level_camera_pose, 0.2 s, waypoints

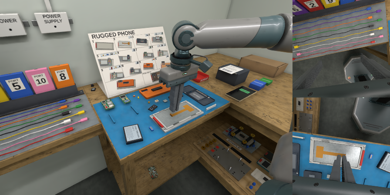R 108 339 430, 0 100 1, -85 0 -53, 5. L -455 157 236, 0 100 0, 88 0 47, 128. Base. Head -28 34. Camera 384, 0 56 83, 100 0 0
R527585358500600501415500447005 L386539309500600500588500547128 B500500500 E500500

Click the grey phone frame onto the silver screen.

R538583371500600501415500448045
